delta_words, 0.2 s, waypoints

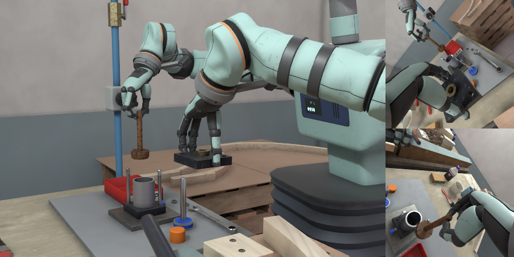R -124 121 934, 0 100 0, -57 0 -82, 2, tips 14 27 92, 16 45 93, 5 38 53. L 15 151 700, 0 100 0, 56 0 -83, 67, tips 12 0 106, 20 -79 106, 6 -79 106. Base. Camera 346, 0 15 99, 100 0 0

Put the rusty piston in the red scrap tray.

R left 28 down 6 away 90 cw 4 close 2t504525481i506477478m500500500 L left 1 up 1 away 1 ccw 1 close 15t500491501i500504501m500504500 B500500500
